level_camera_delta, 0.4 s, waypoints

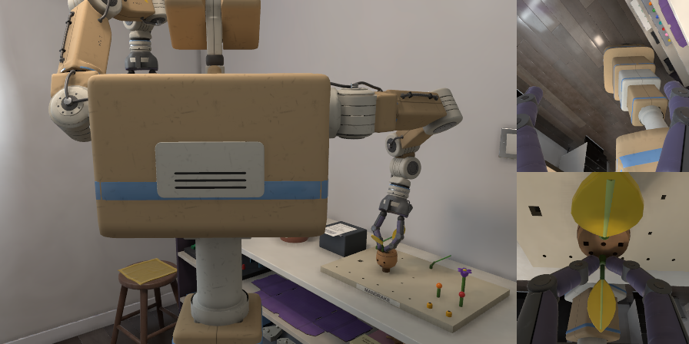R 360 464 1178, -26 94 -21, 60 0 -80, 5, tips 0 -11 146, 0 10 146. L -333 60 1270, 0 100 0, 100 0 0, 126, tips 0 75 146, 0 -74 147. Base. Camera 565, 0 20 98, 100 1 0

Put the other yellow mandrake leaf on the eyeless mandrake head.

R500498500501500499510t500494500i500506500 L500500500500500500500 B500500500
